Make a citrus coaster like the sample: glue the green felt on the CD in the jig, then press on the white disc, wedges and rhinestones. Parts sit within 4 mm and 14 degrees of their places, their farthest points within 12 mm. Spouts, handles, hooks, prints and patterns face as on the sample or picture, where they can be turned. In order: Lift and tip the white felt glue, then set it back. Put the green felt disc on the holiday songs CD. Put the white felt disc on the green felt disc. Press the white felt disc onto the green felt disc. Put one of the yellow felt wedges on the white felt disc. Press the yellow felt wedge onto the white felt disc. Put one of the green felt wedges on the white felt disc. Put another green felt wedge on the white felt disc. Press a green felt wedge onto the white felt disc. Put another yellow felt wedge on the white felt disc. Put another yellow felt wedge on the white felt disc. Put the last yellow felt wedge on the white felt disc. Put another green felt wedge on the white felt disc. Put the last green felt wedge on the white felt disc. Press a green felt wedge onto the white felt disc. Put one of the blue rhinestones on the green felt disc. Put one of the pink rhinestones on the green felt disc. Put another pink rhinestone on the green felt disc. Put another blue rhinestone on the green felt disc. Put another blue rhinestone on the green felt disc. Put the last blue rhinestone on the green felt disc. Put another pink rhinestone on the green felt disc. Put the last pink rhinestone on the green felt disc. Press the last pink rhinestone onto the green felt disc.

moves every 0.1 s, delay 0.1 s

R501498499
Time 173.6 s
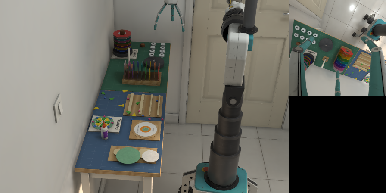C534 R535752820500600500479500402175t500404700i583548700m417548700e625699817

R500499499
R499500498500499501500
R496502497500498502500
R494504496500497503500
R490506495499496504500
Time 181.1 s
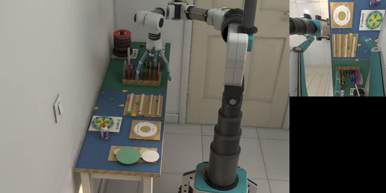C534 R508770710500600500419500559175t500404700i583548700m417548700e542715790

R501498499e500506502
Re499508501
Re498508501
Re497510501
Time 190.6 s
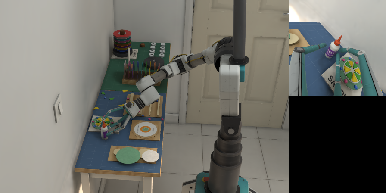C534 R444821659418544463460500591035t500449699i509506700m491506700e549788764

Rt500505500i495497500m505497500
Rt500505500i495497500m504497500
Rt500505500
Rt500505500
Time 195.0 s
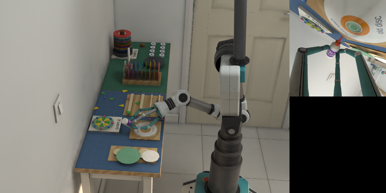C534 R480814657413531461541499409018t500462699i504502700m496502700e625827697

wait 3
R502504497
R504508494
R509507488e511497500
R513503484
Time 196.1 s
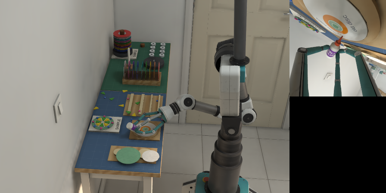C534 R487817651413531461541499409018t500462699i504502700m496502700e632824694

R524499502e529487495
R522499507e527487499
R519499512e524488502
R516499516e520491507
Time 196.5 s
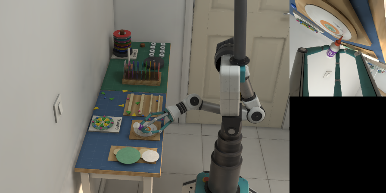C534 R495817652413531461541499409018t500462699i504502700m496502700e642820691

R512499519
R508499521
R502499523
R497499522
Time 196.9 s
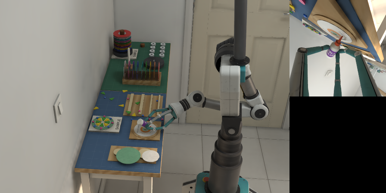C534 R499817660413531461541499409018t500462699i504502700m496502700e648817695

R491499521
R487499518
R483499515
R480499511e477511510
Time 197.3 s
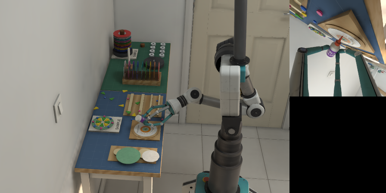C534 R496817667413531461541499409018t500462699i504502700m496502700e645819702

R478499505
R477499501
R478499495
R479499490
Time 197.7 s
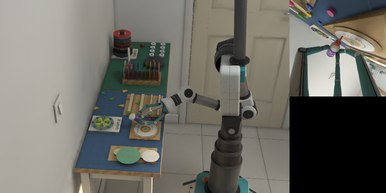C534 R488817670413531461541499409018t500462699i504502700m496502700e636823704

R482499485
R485499482
R490499479
R494499477
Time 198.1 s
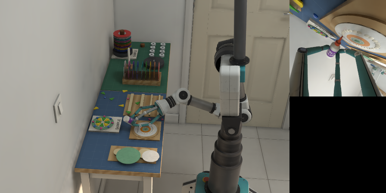C534 R481817665413531461541499409018t500462699i504502700m496502700e628826698

R500498476
R504498476
R507498479
R508499484
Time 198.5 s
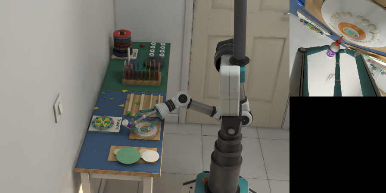C534 R480817656413531461541499409018t500462699i504502700m496502700e627825691

R507499490
hold
hold
hold
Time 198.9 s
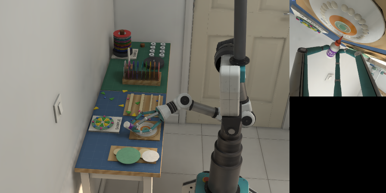C534 R482817653413531461541499409018t500462699i504502700m496502700e630824688

hold
hold
hold
R501500499
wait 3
R501491499e497501501
R500484499502499501500
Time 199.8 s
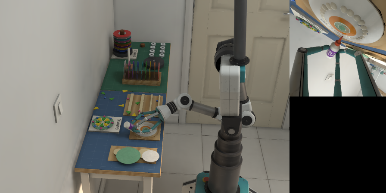C534 R482817653413531461541499409018t500462699i504502700m496502700e630824688

R495483500512496505500
R488487501524491510500
R484493501534488513500
R482497502538486515500
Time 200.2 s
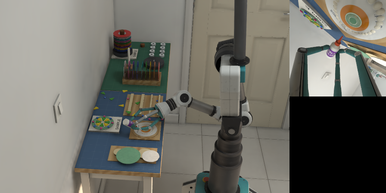C534 R480812653414532461545514412018t500462699i504502700m496502700e625826692

R482499502539485515500
R482499502539485515500e456503557
R482499502539484515500
R482499502539484515500
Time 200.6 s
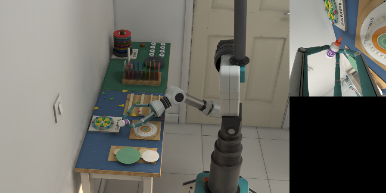C534 R474812655415535461552560440018t500462699i504502700m496502700e610829710

R482499502538483515500
R482499501538483515500
R483499501538483515500
R483499501538483514500
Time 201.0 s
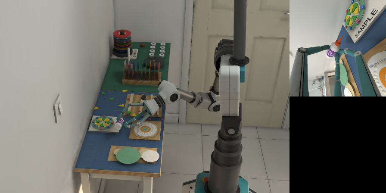C534 R467812656416538462545588488018t500462699i504502700m496502700e593826729

R482499502538482514500
R482499502538482514500
R482499502538481514500
R482499501537481514500
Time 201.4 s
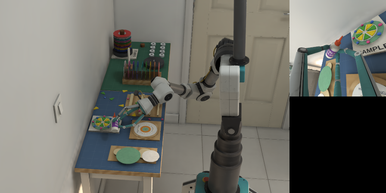C534 R460813657417542463526588540018t500462699i504502700m496502700e577818744

R482499502537481514500
R482499502537480514500
R482498502537480514500
R482499501537479514500e465459522
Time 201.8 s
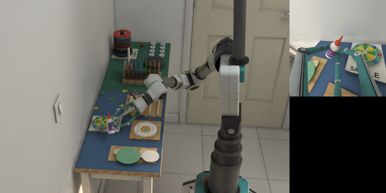C534 R453813658418545464497560580018t500462699i504502700m496502700e563806754

R483500501536480513500e467459519
R484502502534480513500
R488510502527485510500
R492518501518489506500
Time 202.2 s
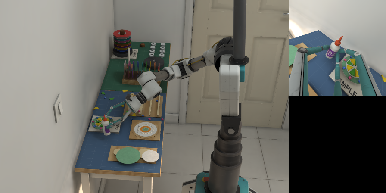C534 R447814659420548464468516593018t500462699i504502700m496502700e551792761

R497519499509494503500
R499514499
R500508499
hold
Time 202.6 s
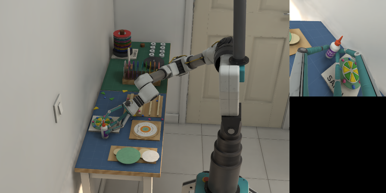C534 R444820659420549464458499591018t500462699i504502700m496502700e549789762

hold
Rt500489501i504503499m496503499
Rt500488501
Rt500488501
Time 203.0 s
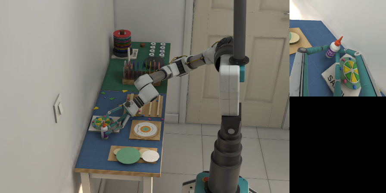C534 R444821659420548464458499591020t500460699i504502700m496502700e549789762

Rt500490500i505504501m495504501
Rt500495500
Rt500498499i503502500
Rt500501500
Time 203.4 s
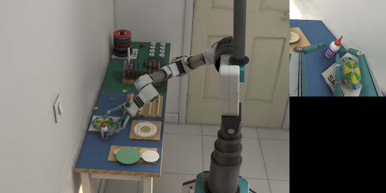C534 R444821659420549464458499591039t500445700i510506700m490506700e549789762

Rm499500500
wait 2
R507494503
R513487508
R520477512501501499500
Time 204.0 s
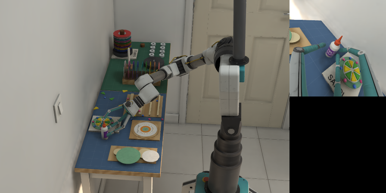C534 R445820660420549464458499591041t500446699i511507699m489507700e549789762

R522470511502500497500
R516473508502500496500
R508480503502500495500
hold
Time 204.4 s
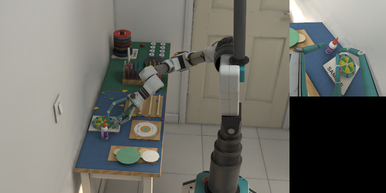C534 R452811664422552465459499591041t500446699i511507699m489507700e551785767

R501495498
hold
hold
hold
R506495491503500495500t500518500i520511500m480512500
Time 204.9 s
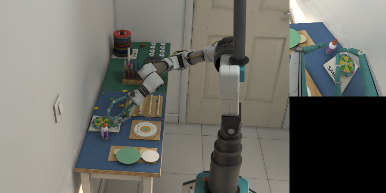C534 R452810664423554466459499591041t500446699i511507699m489507700e549783767

R514491482505500489500t500512500i525514500m475514500
R522486469508500482500t500502500i526515500m474515500
R529485460510500477500t500488500i519511500m481511500
R531486453512500473500t500484500i516509500m484509500
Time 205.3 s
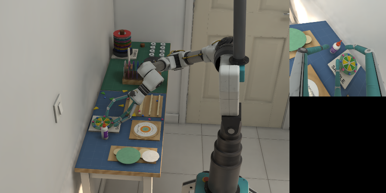C534 R457808659430564469459500591069t500458700i535520700m465520700e541780762

R529491450513500472500t500486500i512507500m488507500
R524499447513501472500t500492500
R520507446513501472500
R514515446513500473500e468476424
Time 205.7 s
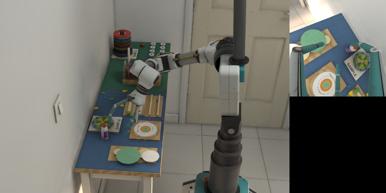C534 R468807642456588480459500591107t500440700i551530700m448530700e520772738

R509521447512500475500e476476427
R506523451510500478500e483475433
R505522458508501481500e489476441
R502518472505501487500e494481460
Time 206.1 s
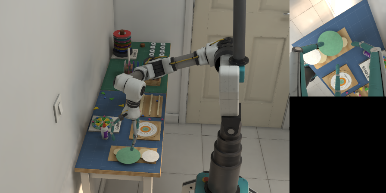C534 R474815624488599495459500591108t500439700i552530700m448530700e510764710

R501514485503501493500e497489478
R501509495
hold
hold
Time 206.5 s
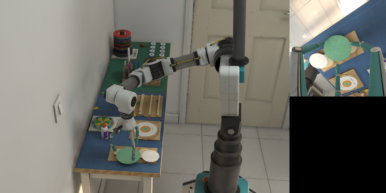C534 R475821616500600500460500592108t500439700i552530700m448530700e508758699

hold
hold
hold
R500505500500502500500
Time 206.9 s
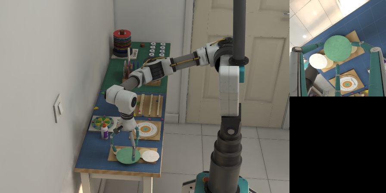C534 R476821616500600500460500592108t500439700i552530700m448530700e508759699

R500512500500504500500
R500515500
R501512500500502500500
R501507499
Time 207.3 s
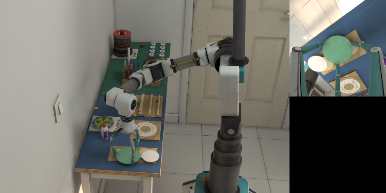C534 R475825617500600500463500593108t500439700i552530700m448530700e509760699

hold
Ri501500500
Rm500500499
hold
Rt500502500i498498500m501499500
Rt500500499i496497500m505497500
hold
Rt500499500i500499500
Rt500502500i499500500m501499500
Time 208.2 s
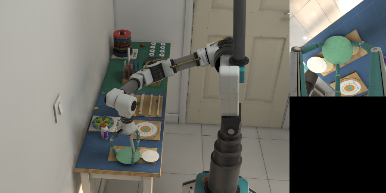C534 R475826617500600500464500593106t500439699i552529699m450529699e509761699

Rt500508500i492495500m508496500
Rt500514500i484491500m514492500
Rt500517500i479488499m520488499
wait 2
R501492500
R502483503
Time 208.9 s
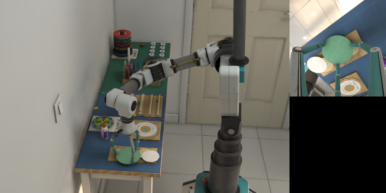C534 R475826617500600500464500593099t500444699i548528699m451528699e509761699

R508480518
R515484536
R521492551
R523496557500501500500e506498561
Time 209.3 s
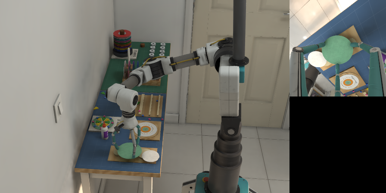C534 R478821622500600500464500593099t500444699i548528699m451528699e508759706

R524499558e509496562
R524499558
R524501557
R523500556
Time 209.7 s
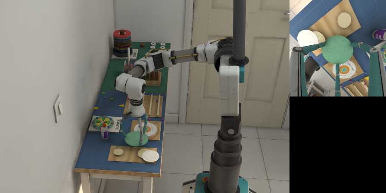C534 R486820644499600499464500593099t500444699i548528699m451528699e512759729

R522500553501501499500
R520501547
R514506532
R508509517
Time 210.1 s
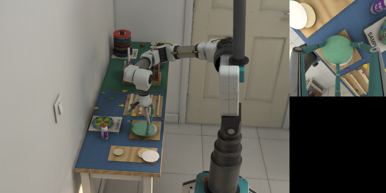C534 R494820664499600499465500594099t500444699i548528699m451528699e520760748

R504508506
hold
hold
hold
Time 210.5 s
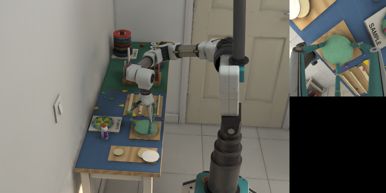C534 R496823668500600500465500594099t500444699i548528699m451528699e523761752

R500504498
R500509498
R501511499
R501509499
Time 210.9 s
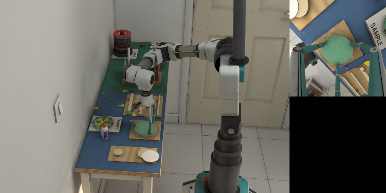C534 R496825668500600500465500594099t500444699i548528699m451528699e523761752

R500505499
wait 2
R500501499
R500499499t500509500i488492500m515492500
Rt500502500i497497500m505498500
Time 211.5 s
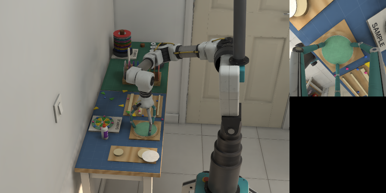C534 R496827668500600500465500594099t500444699i548529699m450528699e523762752

R500498499t500496500i504501500m498502500
R501492499t500496500i505502500
R501487499t500495500m497503500
R501488499t500498500i502501500m498501500
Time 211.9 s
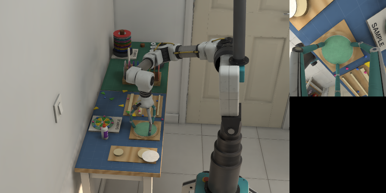C534 R496826668500600500465500594104t500441699i550529700m450529699e523762752

R501493499
Rt500501500
hold
hold
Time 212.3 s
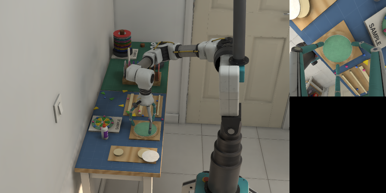C534 R496823668500600500465500594107t500440699i552530700m448530699e523761752

R501493496t500506500i495497500m505497500
R502487489t500511500i490494500m510494500
R503488473t500513500i490494500m511494500
R506493456t500505500i495497500m506497500
R507497444501500500500t500517498i479488497m521488497e476491454
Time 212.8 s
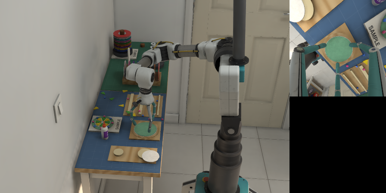C534 R497820665500600500465500594087t500451699i544525700m457525699e520759749

R507498441t500501500i498499500m502499500e476488450
R507498441501501500500
R508498442t500493501i509505501
R508498442
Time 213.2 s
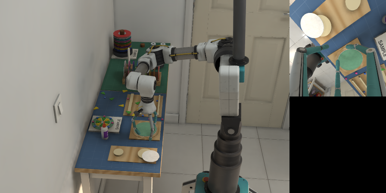C534 R499819644500600501466499594073t500456699i537521699m464521699e511756730

R507498442500500501500
R507498446
R506499453
R505502468
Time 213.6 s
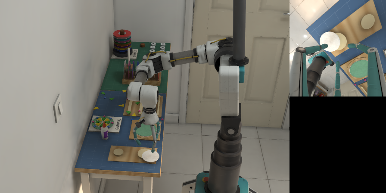C534 R501819623500600502466498594079t500454699i540523699m461523699e507756710

R503506482
R502505492500500500500
R501502497
hold
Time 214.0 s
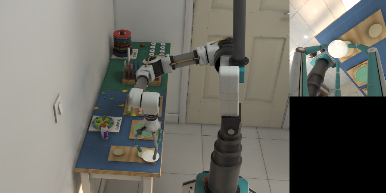C534 R502821615500600502466498594079t500454699i540523699m461523699e507756702

hold
hold
hold
R501506501499499501500
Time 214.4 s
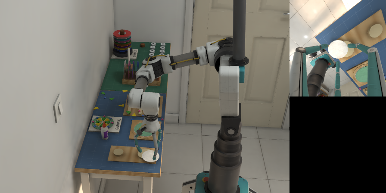C534 R502821615500600502466498594079t500454699i540523699m461523699e507756702

R501513502498499501500
R501516502
R501513501
hold
